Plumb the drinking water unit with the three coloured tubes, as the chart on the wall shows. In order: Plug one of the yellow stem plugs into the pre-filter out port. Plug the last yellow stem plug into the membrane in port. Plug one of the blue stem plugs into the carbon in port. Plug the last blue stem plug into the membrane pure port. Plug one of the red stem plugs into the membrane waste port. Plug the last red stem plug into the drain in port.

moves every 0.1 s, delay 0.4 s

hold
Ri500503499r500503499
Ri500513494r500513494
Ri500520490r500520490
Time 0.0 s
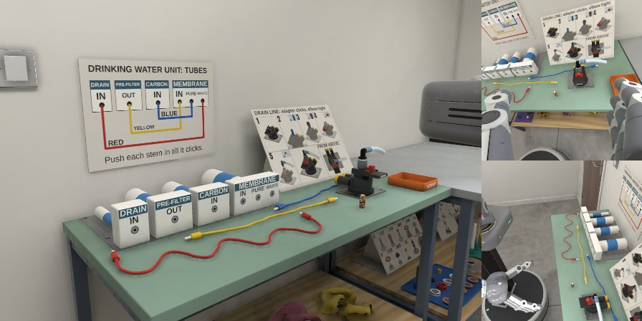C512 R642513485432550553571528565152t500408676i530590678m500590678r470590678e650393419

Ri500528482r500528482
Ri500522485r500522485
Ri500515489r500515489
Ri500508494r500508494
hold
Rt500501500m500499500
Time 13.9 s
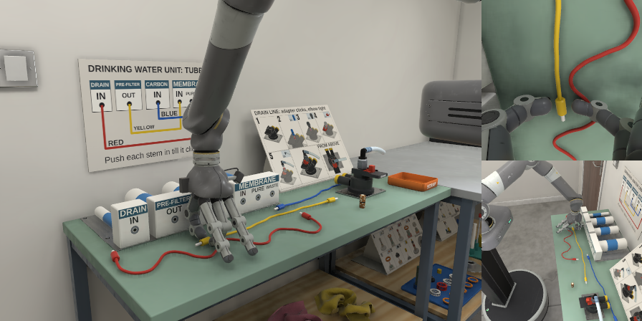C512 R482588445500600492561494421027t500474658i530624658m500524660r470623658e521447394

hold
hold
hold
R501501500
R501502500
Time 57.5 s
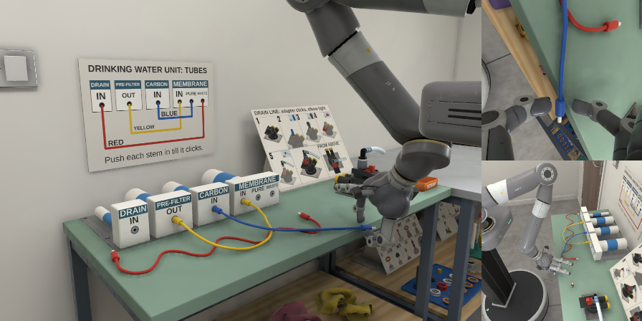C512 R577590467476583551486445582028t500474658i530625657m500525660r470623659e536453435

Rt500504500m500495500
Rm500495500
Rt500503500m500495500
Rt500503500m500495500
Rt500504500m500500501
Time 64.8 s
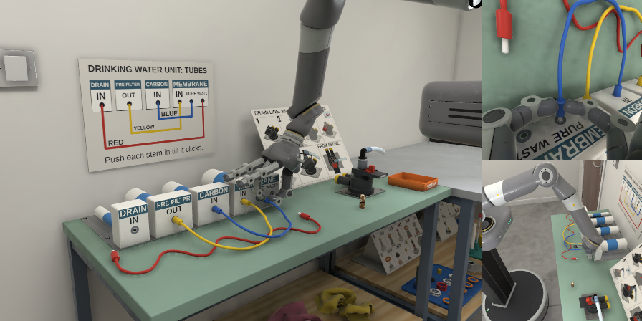C512 R517580493457586473431449449006t500483657i530626656m500512659r470626655e552444450

R493499509
R492499510
R494500509
R492499511
R500500501500500500500
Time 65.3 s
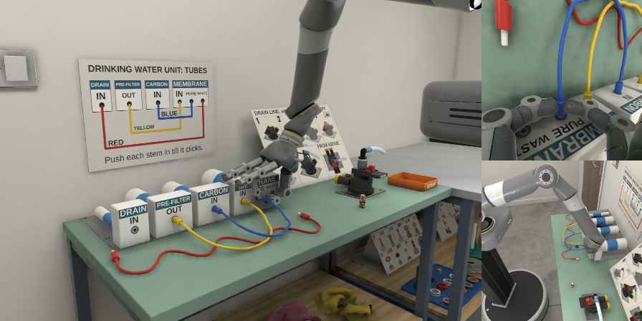C512 R516580494457586473431449449006t500483657i530626656m500512659r470626655e552445450

hold
hold
hold
hold
hold
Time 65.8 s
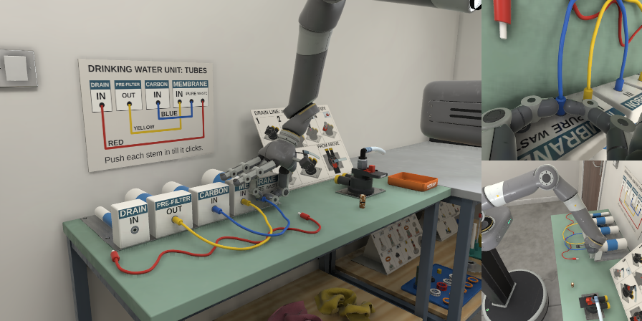C512 R515580496457586473431449449006t500483656i530626656m500512659r470626655e552446450

R502500498
R503500497
hold
hold
R502500497t500508495m500486492
R502500498t500500499m500499500
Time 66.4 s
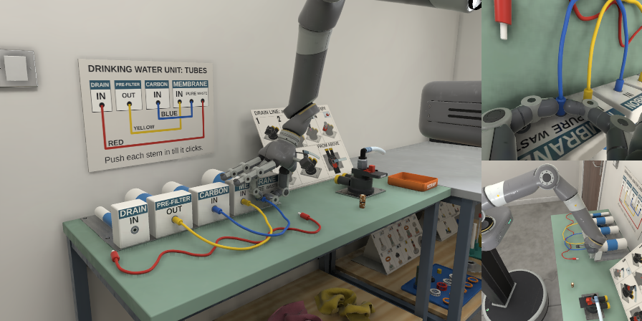C512 R515580496457586473431449448006t500483656i530626656m500512659r470626655e552446450

Rt500498500m500501500
R502499498t500497500m500502500
R505494498501501500500t500496500m500503499
R511487499503501499500t500492501m500509500
R519479497510501496500i500499501m500510500r500499501
R524476492517502493500m500507500
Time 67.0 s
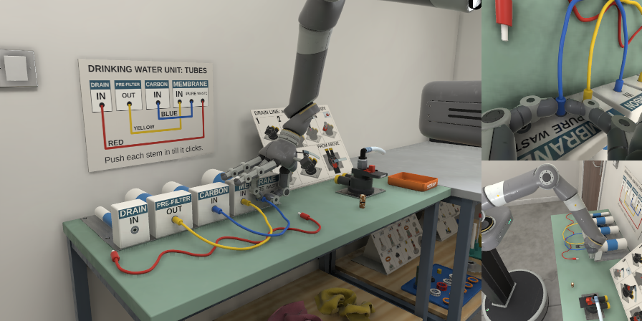C512 R515580495457586473431449449009t500482656i530626656m500514660r470626655e552445450

R524481487522503490500m500503500
R524488484525503487500i500499501r500499501
R529493479520501484500
R533495475511500483500
R529499478499499486500
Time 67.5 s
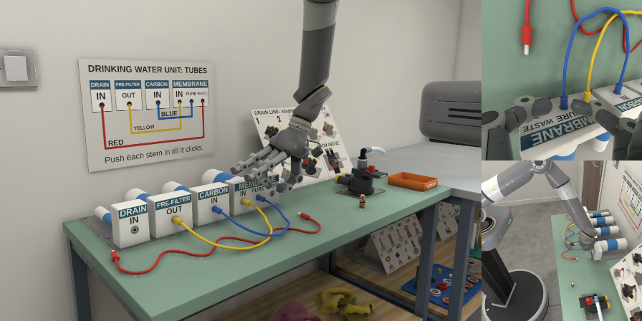C512 R524571493463592491426465443026t500474657i530626656m500523660r470626656e550432441

R524503483490499490500
R517507490490499493500
R510507494493499496500
R503504496
R501501499499500499500
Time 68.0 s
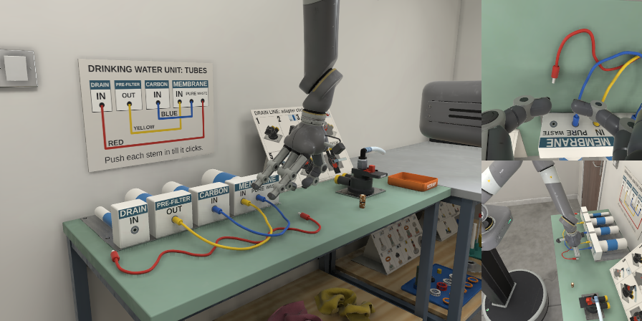C512 R540568482487599509421495438027t500473657i530625657m500524660r470625657e543419419

hold
hold
R500508501
R500517502
R499526502
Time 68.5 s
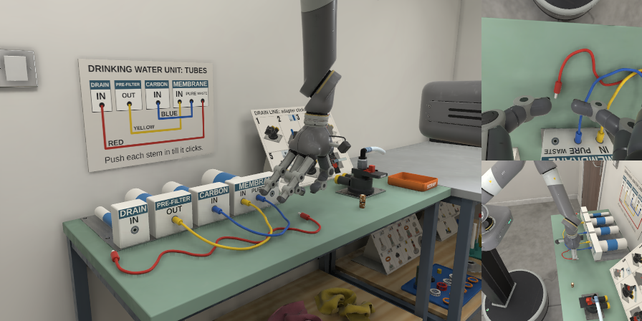C512 R544570479492600501422494438027t500473657i530625657m500524660r470625657e541423420

R499530502
R500528501e493522510
R501522501500501500500e494518507
R500515500
R500508500
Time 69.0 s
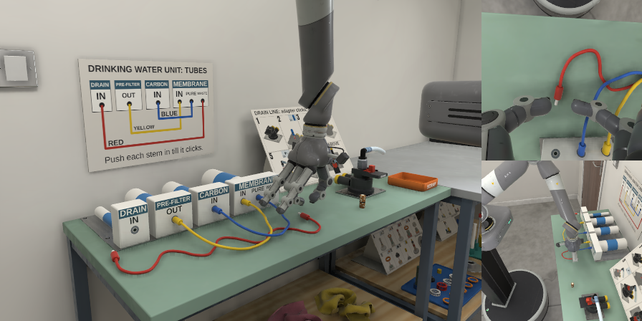C512 R544579480492600500422494438027t500473657i530625657m500524660r470625657e539428424

hold
R500501500
R500501500r500499500
Rt500500501
Rt500504501m500496501
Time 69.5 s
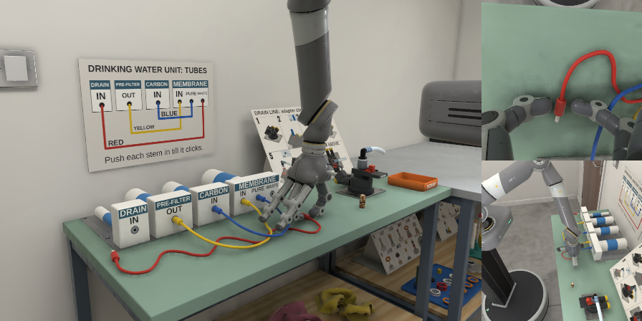C512 R544588480492600500421494439027t500473657i530625657m500524660r470625657e537436428

R500501500500499500500t500505501
R500502499m500495500
Rt500504500m500494499
Rm500494500r500500501
Rt500502501m500495500
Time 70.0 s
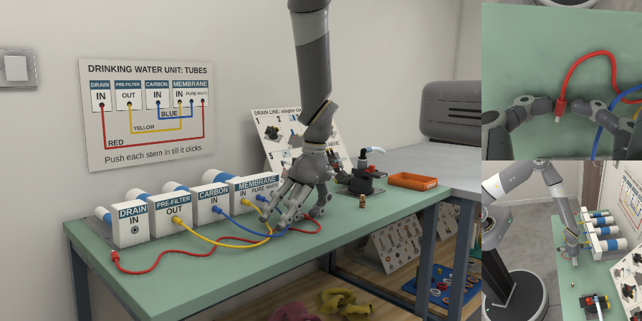C512 R544588480492600500421494439024t500475658i530625657m500522660r470625656e537436428

Rt500503501m500495500
Rt500503501m500499500
Rt500502499i500499501m500493497r500498502
Rt500510494i500496503m500482489r500495504
Rt500516490i500492506m500472481r500492507
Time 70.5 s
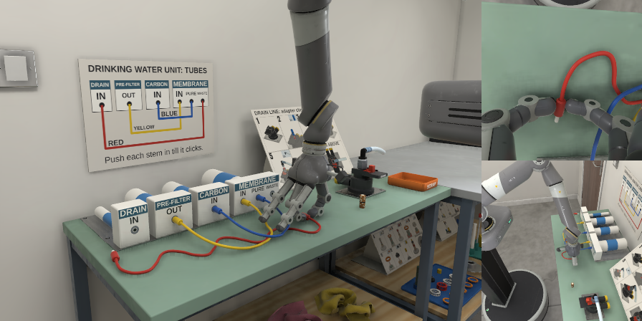C512 R544588480492600500422494438012t500480657i530625657m500515660r470626656e537437428

Rt500518489i500492507m500471479r500492507
Ri500492506m500472480r500492506
Ri500492506r500492506
R501501500501499499500i500490507m500472480r500492506
R501502501t500518490r500492506
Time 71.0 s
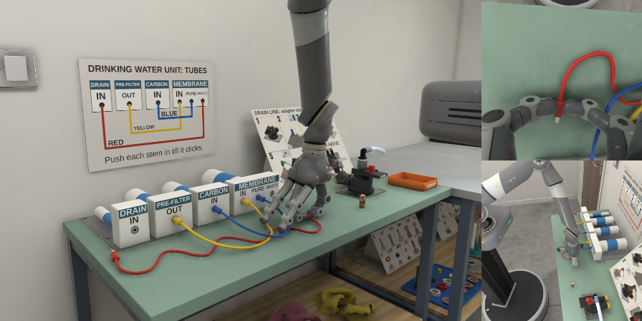C512 R544589480492600500422494438007t500482656i530620661m500512659r470622660e537437428

Ri500507495r500508493
Ri500507495r500511490
hold
Rt500517490i500506495m500471480
Ri500507494
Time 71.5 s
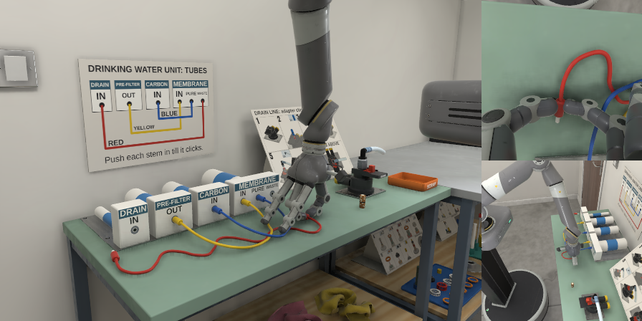C512 R543588480491600499422492438006t500482656i530614666m500512659r470614666e538436429

hold
hold
hold
hold
hold
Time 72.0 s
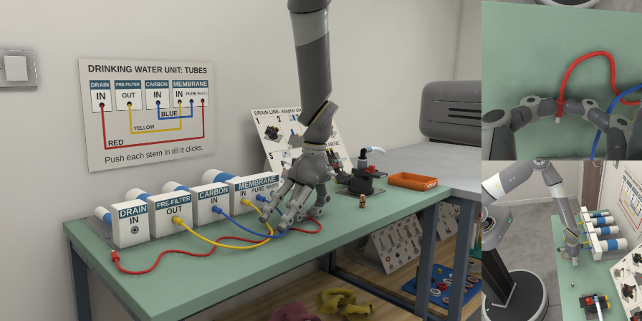C512 R544589480492600500422494438006t500483656i530624658m500512659r470626655e537437428

R500494500
R500486500500500501500
R499473503498500502500
R497464506496499505500
R491468513491498511500
R487479521486497517500
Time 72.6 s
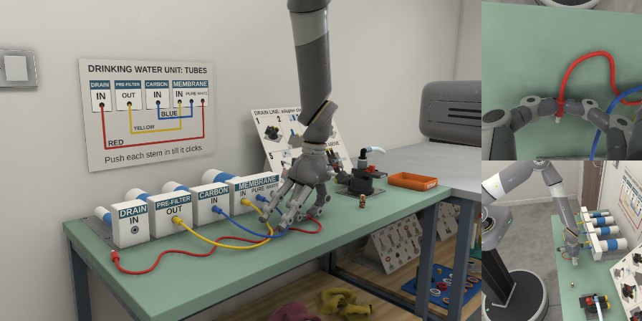C512 R544588480492600501422494438006t500483657i530625657m500512660r470626655e537436427

R485496527485496519500
R484510527487496517500
R485516523491498513500
R487516519494499509500
R490513512497500506500
